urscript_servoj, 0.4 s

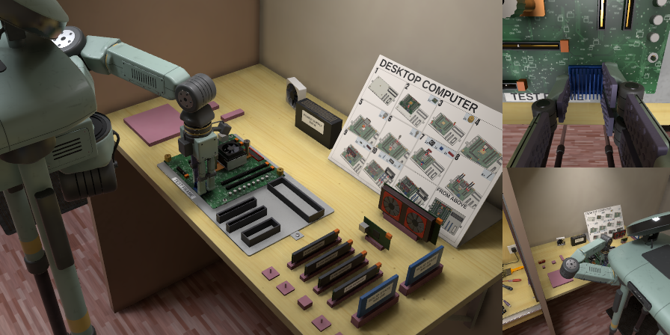R joints -75 106 74 145 68 86 -71, 494 -8 891, 1 0 -100, 0 -100 0, 29. Torso joints 619. Base. Camera -71 -976 1761, 48 65 -60, 80 -59 0
servoj([-1.3052, 1.8523, 1.2842, 2.5236, 1.1811, 1.5025, -1.2428])
rq_move(194)
set_torso([0.619])
set_base([0.000, 0.000, 0.0000])

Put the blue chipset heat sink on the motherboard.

servoj([-1.3084, 1.8529, 1.2825, 2.5280, 1.1808, 1.5009, -1.2443])
rq_move(172)
set_base([0.000, 0.000, -0.0001])
